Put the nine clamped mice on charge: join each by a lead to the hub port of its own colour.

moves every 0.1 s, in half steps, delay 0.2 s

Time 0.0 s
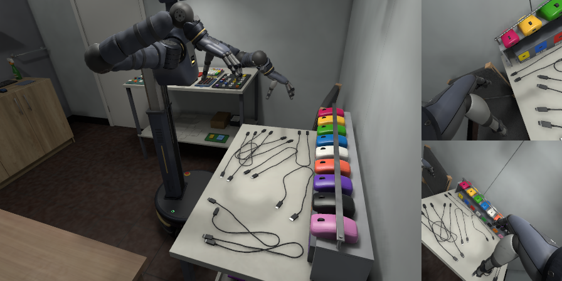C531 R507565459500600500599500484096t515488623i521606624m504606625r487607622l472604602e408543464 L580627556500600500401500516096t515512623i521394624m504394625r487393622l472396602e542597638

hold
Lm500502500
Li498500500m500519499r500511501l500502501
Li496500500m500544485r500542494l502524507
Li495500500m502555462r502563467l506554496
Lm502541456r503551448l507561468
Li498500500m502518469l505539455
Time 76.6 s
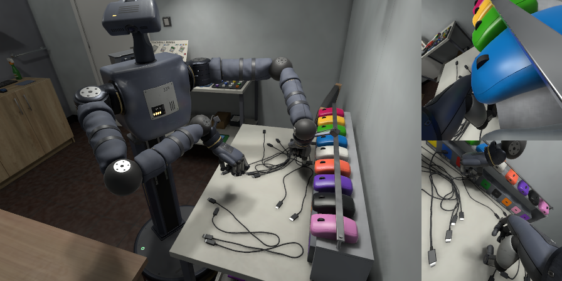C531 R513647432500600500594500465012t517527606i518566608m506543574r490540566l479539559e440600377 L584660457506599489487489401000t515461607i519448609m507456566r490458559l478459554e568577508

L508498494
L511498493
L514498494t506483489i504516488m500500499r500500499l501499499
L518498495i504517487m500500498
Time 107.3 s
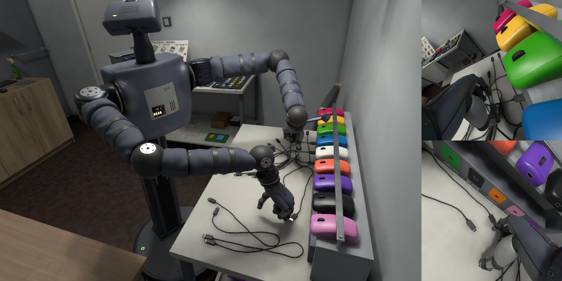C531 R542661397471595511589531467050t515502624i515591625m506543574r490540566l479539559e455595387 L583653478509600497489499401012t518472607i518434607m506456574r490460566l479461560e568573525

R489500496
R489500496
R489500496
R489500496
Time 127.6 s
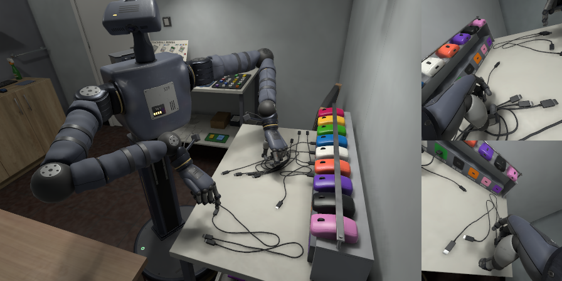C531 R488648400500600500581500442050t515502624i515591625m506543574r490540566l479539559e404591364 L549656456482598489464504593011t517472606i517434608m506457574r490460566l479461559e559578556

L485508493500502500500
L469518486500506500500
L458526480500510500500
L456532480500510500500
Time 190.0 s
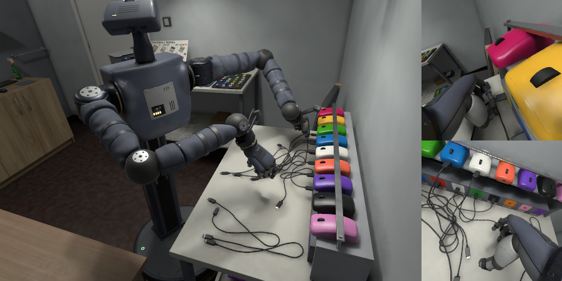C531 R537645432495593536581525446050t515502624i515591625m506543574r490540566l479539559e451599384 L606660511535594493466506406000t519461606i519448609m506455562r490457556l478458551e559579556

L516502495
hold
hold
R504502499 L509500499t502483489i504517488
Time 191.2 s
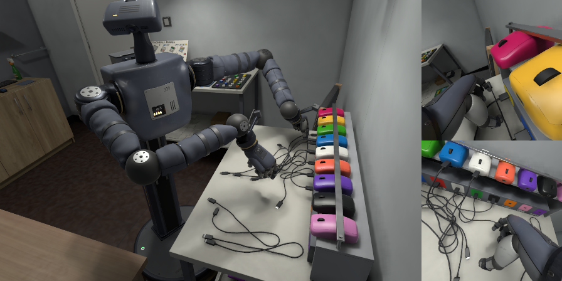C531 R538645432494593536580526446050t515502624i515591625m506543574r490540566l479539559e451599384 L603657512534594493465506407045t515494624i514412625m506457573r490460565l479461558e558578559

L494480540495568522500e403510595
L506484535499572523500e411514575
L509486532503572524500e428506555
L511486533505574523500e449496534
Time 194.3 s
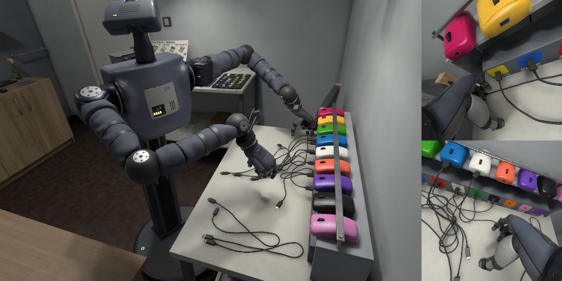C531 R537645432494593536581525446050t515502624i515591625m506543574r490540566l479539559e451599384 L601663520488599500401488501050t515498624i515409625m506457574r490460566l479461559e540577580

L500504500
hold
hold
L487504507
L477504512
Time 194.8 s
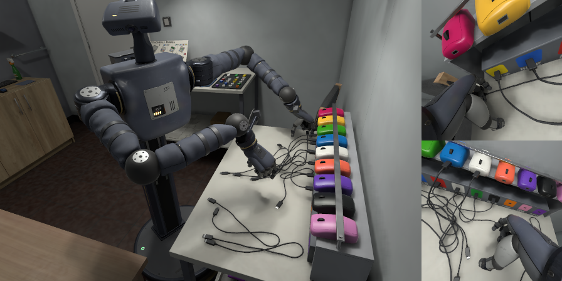C531 R537645432495593536581525446050t515502624i515591625m506543574r490540566l479539559e451599384 L602663520488599500401488501050t515498624i515410625m506457574r490460566l479461559e540578580

L472504514
L470504516
L470504516i500503501
L470504516
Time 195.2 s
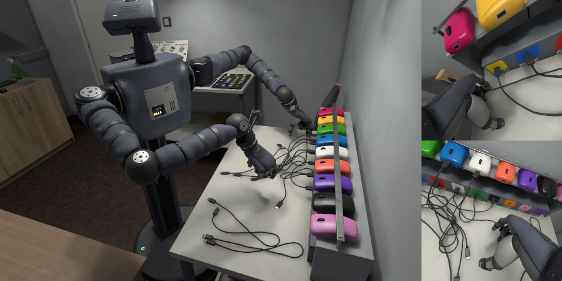C531 R537645432494593536581525446050t515502624i515591625m506543574r490540566l479539559e451599384 L598663522489599500401489501051t515498624i515407625m506457574r490460566l479461559e537577582

L470504516i500504501
L472504516i500505500
L472504516i500505500
L470504516i500505500
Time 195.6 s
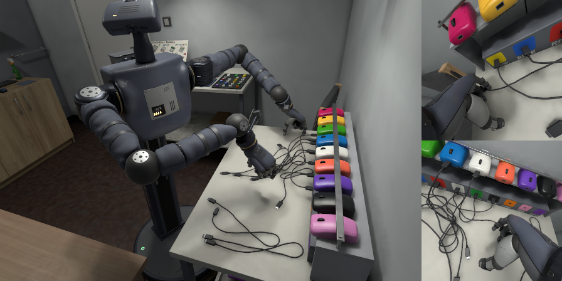C531 R537645432494593536581525446050t515502624i515591625m506543574r490540566l479539559e451599384 L592663525489599500401489501051t515498624i515406625m506457574r490460566l479461559e533576586

L470504516e476500516
L470504516e476500516
L470504516e477498514
L472504516i499503501e477496514
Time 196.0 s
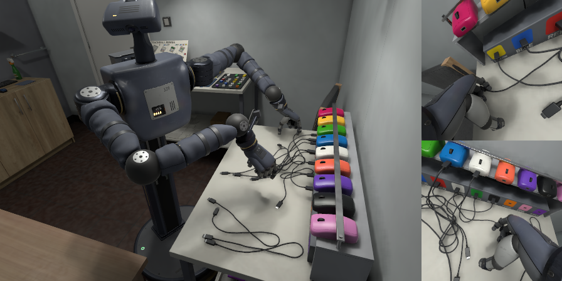C531 R537645432494593536581525446050t515502624i515591625m506543574r490540566l479539559e451599384 L587663527489599500401489502050t515498624i515409625m506457574r490460566l479461559e528576589

L472504516
L470504516
L470504516i500503500
L470504516
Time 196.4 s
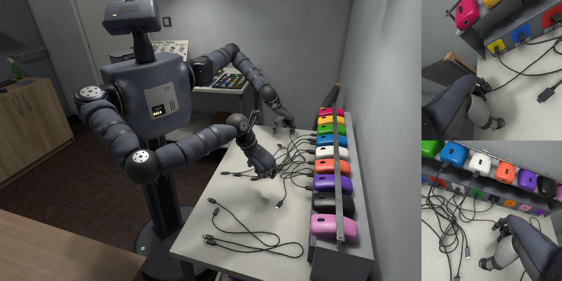C531 R537645432494593536581525446050t515502624i515591625m506543574r490540566l479539559e451599384 L581663530489599500401489502050t515498624i515409626m506457574r490460566l479461559e522575591

L472504516
L472504516
L470504516i501502500e471498512
L472502514
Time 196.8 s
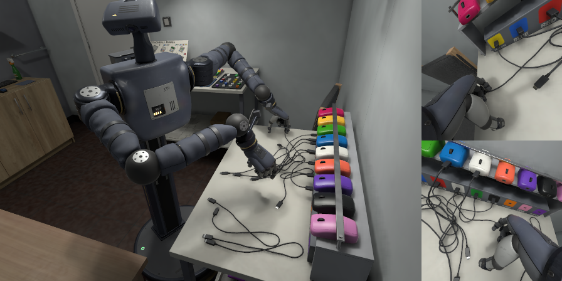C531 R537645432494593536581525446050t515502624i515591625m506543574r490540566l479539559e451599384 L575663533489599500401489501050t515498624i514410625m506457574r490460566l479461559e517574594

L482490509
L495474503
L502460501i500499500
L503454499i500498500
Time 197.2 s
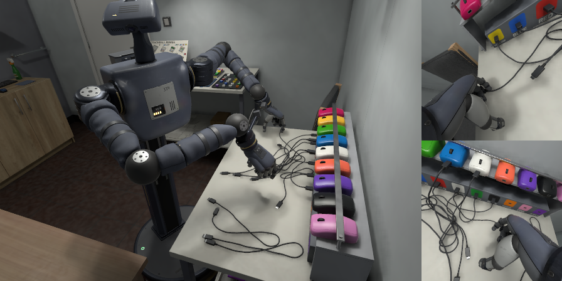C531 R537645432494593536581525446050t515502624i515591625m506543574r490540566l479539559e451599384 L570663536488599500401488501049t515498624i515411625m506457574r490460566l479461559e512573596

L503456499e484492503
L503466499e486492506
L501482498e493498502
L500494500e501498498
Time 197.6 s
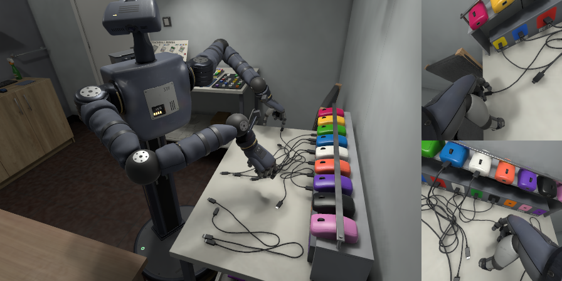C531 R537645432494593536581525446050t515502624i515591625m506543574r490540566l479539559e451599384 L570653536488599501401488501050t515498624i515410625m506457574r490460566l479461559e509570597

hold
hold
L500502494500484500500t500498499i500503496
L500502485499466497500t501492494i501512483
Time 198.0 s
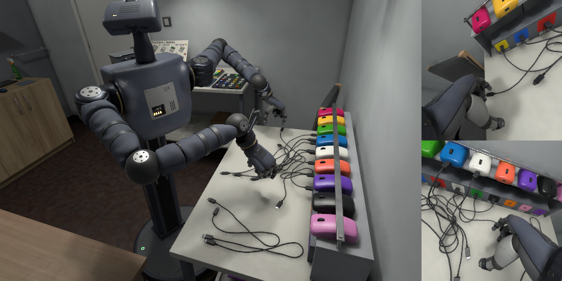C531 R538645432494593536581525446050t515502624i515591625m506543574r490540566l479539559e451599384 L571651536488599501401488501050t515498624i515410625m506457574r490460566l479461559e508569597

L501502477499450497500t501488485i501511483
L502504473501438498500t501490484i501509488e568536477
L501504469501428496500t501491488i501509496e585534464
L501504469501422496500t501489495i501510499e598522447
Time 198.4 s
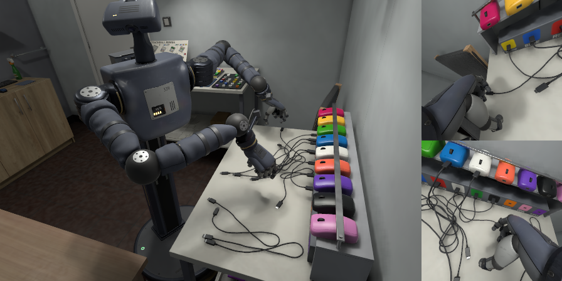C531 R537645432495593536581525446050t515502624i515591625m506543574r490540566l479539559e451599384 L571651533489599497403489479035t516489618i516422611m506457574r490460566l479461559e514572595

L499504468503420497500i501511500e601516439
L502504467503420497500t500490499i500505500e597512430
L503504465503420499500i500504500
L501504465503422499500t500495500
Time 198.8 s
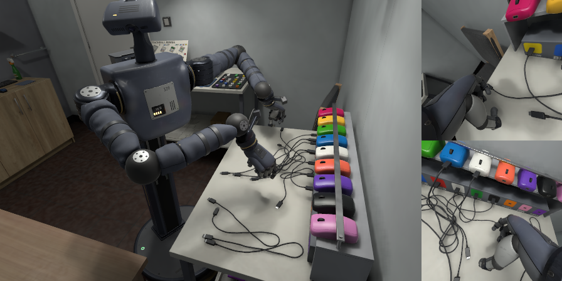C531 R537645432495593536581525446050t515502624i515591625m506543574r490540566l479539559e451599384 L571652526495600493429491430017t517477607i517432608m506457574r490460566l479461559e533578585

L500504466504422499500t500504500i501503499
L500504466504420499500t500498498i501509497m500500498r500500498l500499498
L500504466503420499500t500499500i500501500m500499500r500500501l500499500
L503504465502420501500t501494498i501505498m500500499r500500499l500500499
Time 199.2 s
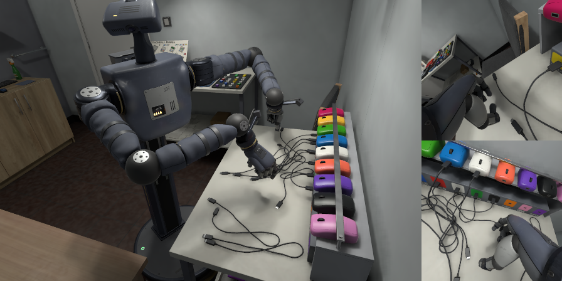C531 R537645432494593536581525446050t515502624i515591625m506543574r490540566l479539559e451599384 L572653519500600494480494402009t517471607i518436608m506457574r490460566l479461559e550578569

L502504467502420501500t500499501i499496502m500500502r500500501l500500501e530494453
L503504465504422501500t500500501m500500501e525492460
L502502467504422501500
L502504467502422501500
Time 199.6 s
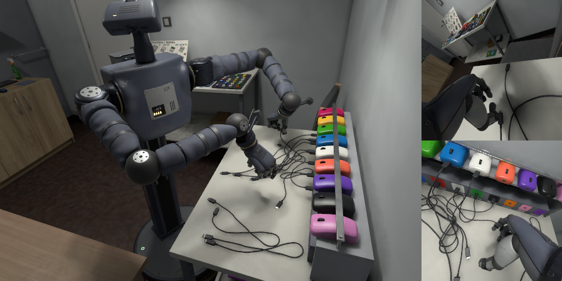C531 R537645432494593536581525446050t515502624i515591625m506543574r490540566l479539559e451599384 L572654511503600498540497408004t518468605i518441606m506457573r490460565l478461559e559577557

L502504467501422503500
L502504467501422503500
L502504467501422503500
L502504467501422504500
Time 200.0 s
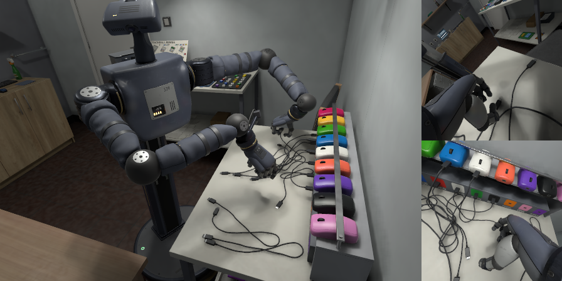C531 R537645432494593536581525446050t515502624i515591625m506543574r490540566l479539559e451599384 L573655504502600502584500446007t517469607i518437608m506457574r490460566l478461559e562577551

L503502470501426504500
L503502471499432502500
L501502477499444502500
L500502485499458502500
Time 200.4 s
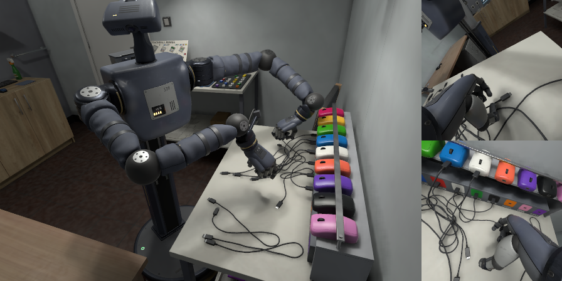C531 R537645432494593536581525446050t515502624i515591625m506543574r490540566l479539559e451599384 L573656497497600504600503502007t517469607i518437608m506457574r490460566l478460559e561578552

L500500492498478499500
hold
hold
hold
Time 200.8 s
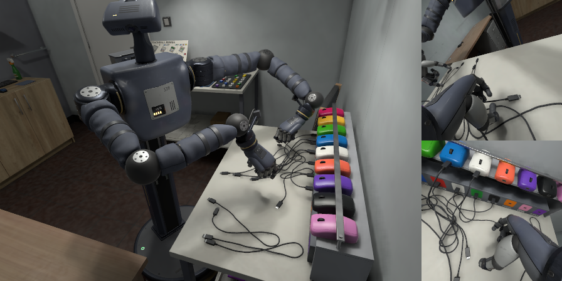C531 R537645432494593536581525446050t515502624i515591625m506543574r490540566l479539559e451599384 L574656493495600503594503533007t517469607i518437608m506457574r490460566l478460559e560579555

L494512513498506499500
L488526524496508499500
L488536524496508499500
L492542518496506499500
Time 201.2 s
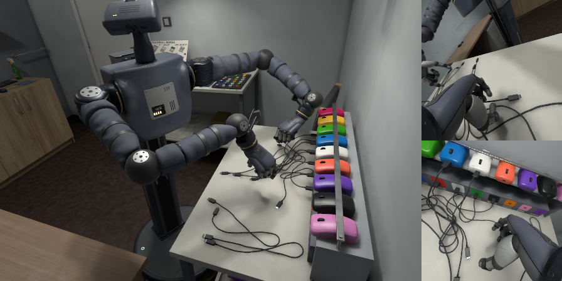C531 R537645432494593536581525446050t515502624i515591625m506543574r490540566l479539559e451599384 L573657494496600502595503532007t517469607i518437608m506457574r490460566l478460559e559579556

L494538511498504499500
L497528503e507498490
L500514500
hold
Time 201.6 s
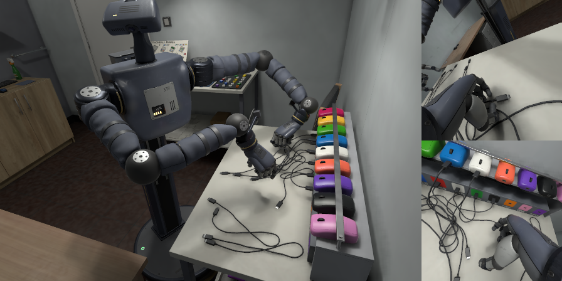C531 R537645432494593536581525446050t515502624i515591625m506543574r490540566l479539559e451599384 L571665498497600499596503528007t517469607i518437608m506457574r490460566l478460559e559580557

hold
hold
L500496500t500495500i501506500
L500494500
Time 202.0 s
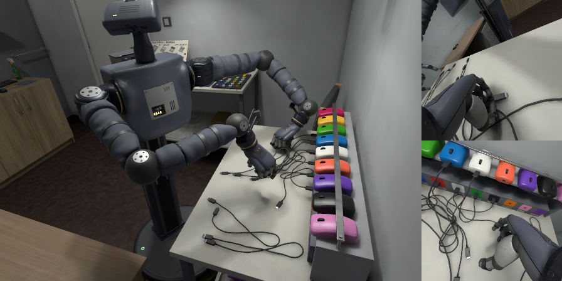C531 R537645432494593536581525446050t515502624i515591625m506543574r490540566l479539559e451599384 L571667498497600499596503527007t517469607i518437608m506457574r490460566l478460559e559580555

Li501506500
Li500506500
Lt500499500i500506500
Lt500503499i500501499
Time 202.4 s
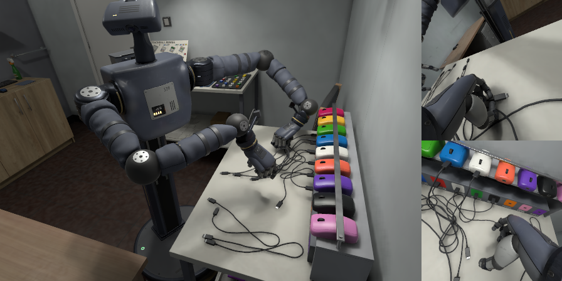C531 R537645432494593536581525446050t515502624i515591625m506543574r490540566l479539559e451599384 L571667498497600499596503527000t517465607i519443608m506457574r490460566l478460559e559579556

Lt501495496i502507495m500500499r500500499l501500499
Lt502487492i503513491m500500497r500500497l501500497
Lt502482490i503516489
Lm500500497r500500497
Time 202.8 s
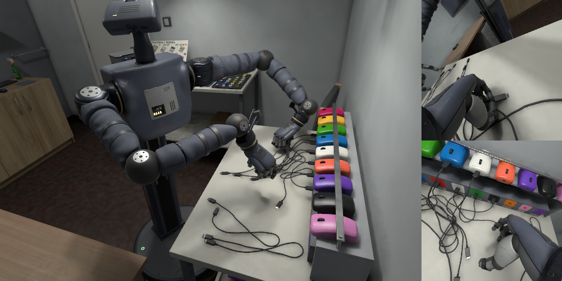C531 R537645432494593536581525446050t515502624i515591625m506543574r490540566l479539559e451599384 L571667498497600499596503527000t517465606i519447607m506457574r490460566l479461559e559579556

Lt502485492i503514491m500500497r500500497l500500498
Lt502487494i502511494m500500497l500500498
Lt502492497i501508497m500500497r500500497l500499498
Lt502494498i501505498m500500497r500500497l500499498
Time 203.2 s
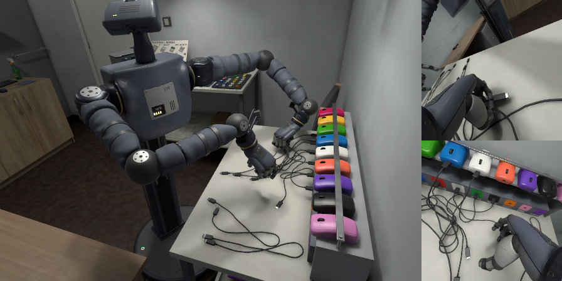C531 R537645432494593536581525446050t515502624i515591625m506543574r490540566l479539559e451599384 L571667498497600499596503527000t517461604i520451605m506457570r490460562l479460556e559579556

hold
Lt502497498i500501499m500500501r500500501l501501500
Lt501504500i498492501m500500505l501501504
Lt501508501i497486502m500500506r500499505l500501504
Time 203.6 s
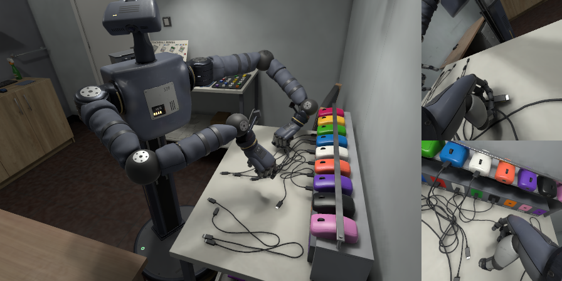C531 R537645432494593536581525446050t515502624i515591625m506543574r490540566l479539559e451599384 L571667498497600499596503527000t516462606i521450606m507456566r490460559l479459553e559579556

Lt501509502i498485502m500500506
Li498491501r500500504l500500502
Lt500503500i499497500l500500502
Lr500500502
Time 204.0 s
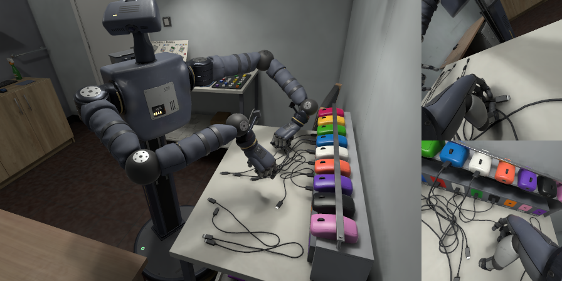C531 R537645432494593536581525446050t515502624i515591625m506543574r490540566l479539559e451599384 L571667498497600499596503527007t517469606i518438608m507457572r491460563l479461557e559579556

hold
Ll500500501
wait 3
L499500504500506500500
L497504510500510500500
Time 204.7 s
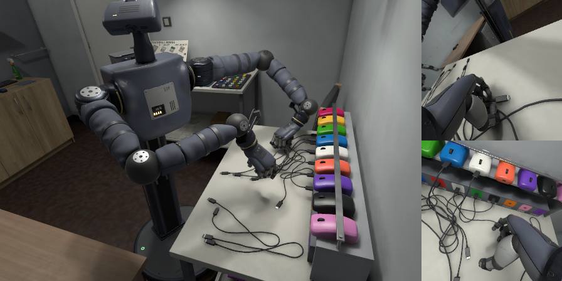C531 R537645432494593536581525446050t515502624i515591625m506543574r490540566l479539559e451599384 L571667498497600499596503527011t517472606i517434608m507457574r491460566l478461560e559579556

L496506511500512500500
L498504514500512500500
L498504514500512500500
L498504512500512500500
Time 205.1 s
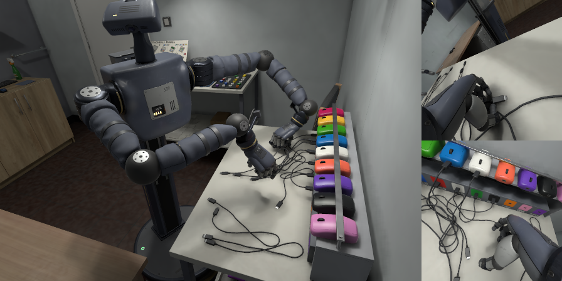C531 R537645432494593536581525446050t515502624i515591625m506543574r490540566l479539559e451599384 L571667500497600499598503520011t517472606i517434608m507457574r491460566l478461560e559580555

L498504506
hold
hold
hold
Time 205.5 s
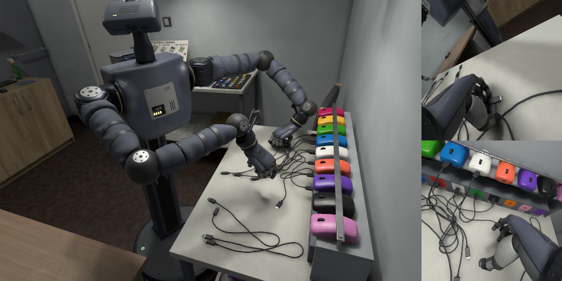C531 R537645432494593536581525446050t515502624i515591625m506543574r490540566l479539559e451599384 L571668502497600499599504514011t517472606i517434608m507457574r491460566l478461560e559580555

L499500502t500495500i501505500
L499502504
Li501505500
Li500505500
Li500505500
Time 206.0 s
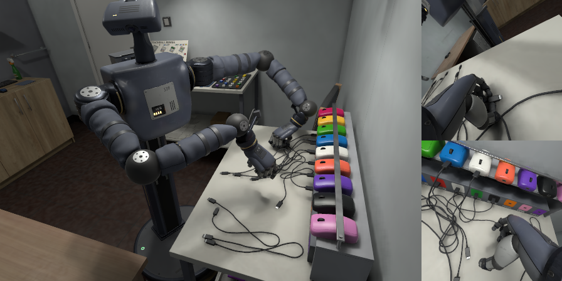C531 R537645432494593536581525446050t515502624i515591625m506543574r490540566l479539559e451599384 L571669502497600500599504514005t517468606i518439608m507457574r491460566l478461560e559580555

Lt500501500i500503500
Lt501495497i502507496m500500499r500500499l501500499
Lt502487493i503513492m500500497r500500497l501500497
Lt502481490i503517489
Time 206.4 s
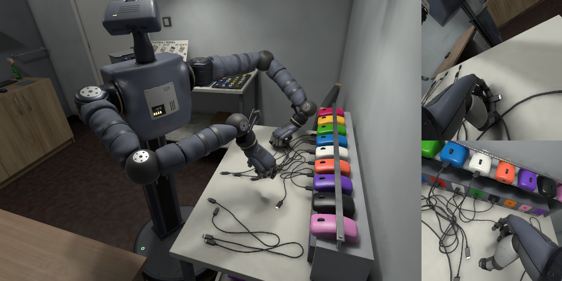C531 R537645432494593536581525446050t515502624i515591625m506543574r490540566l479539559e451599384 L571669502497600500599504514004t517468607i518442609m507457574r491460566l478461560e559580555

Lm500500497r499500497
Lm500500497r499500497l500500498
Lm500500497l500500498
Li503517489m500500497r500500497l501499498
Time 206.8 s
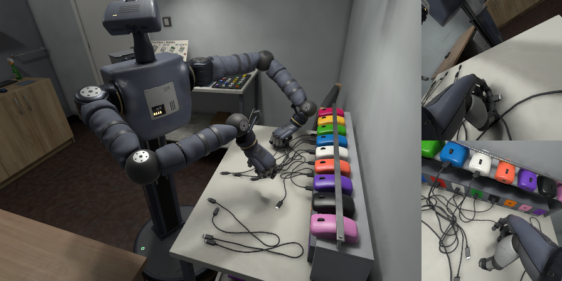C531 R537645432494593536581525446050t515502624i515591625m506543574r490540566l479539559e451599384 L571669502497600500599504514000t517465605i519444608m507457571r490460562l479461557e559580555

Lm500500497r500499497l501499498
hold
Lm500500497r500499497l500500498
R501498498 L500498500
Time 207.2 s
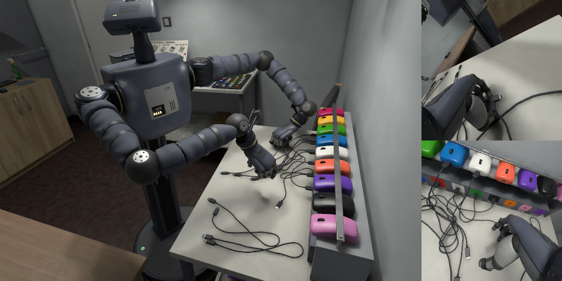C531 R537645432494593536581525446050t515502624i515591625m506543574r490540566l479539559e451599384 L571669502497600500599504514000t517465605i519444608m507457566r490459559l479459554e559580555

R511492487505492497500 L500484500m500499498r500499498l500499498
R524484472508484494500 L501466503500504500500
R537476457513478492500 L505448512502520501500
R542472452518476491500 L510436522504538501500m500499499r500498499l500499499
R539474456515478492500 L515438532508554502500
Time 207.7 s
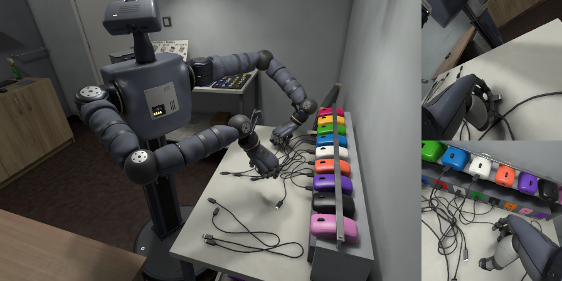C531 R540643429494592538584525452050t515502624i515591625m506543574r490540566l479539559e450598384 L571665503496600499599504513000t517465605i519444608m507456564r490458556l479459551e559579557

R530480465513482493500 L519446540510566503500
R516490482508490496500 L521452540510570503500
R504498495 L521458540510570501500
L523460534508570500500
